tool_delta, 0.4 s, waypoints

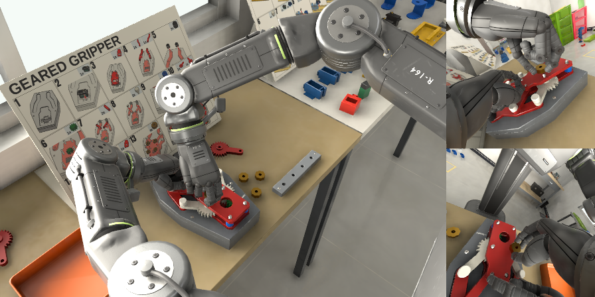R -21 613 470, 0 100 0, 40 0 -91, 15, tips 12 26 104, 20 54 106, 5 52 105, -8 36 48, -18 35 44. L -77 648 500, 36 93 -5, -68 22 -70, 0, tips 27 -65 79, 24 -92 102, 4 -33 53, -8 -32 49, -19 -32 46. Base. Camera 701, 1 72 69, 100 -1 0

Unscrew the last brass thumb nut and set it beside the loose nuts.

R530477491500500557485t502506499i499495499m500499499r500499502l501499502 L499501503499500499500t500500500i498507503m500500500r500500500l500500501 B500500500
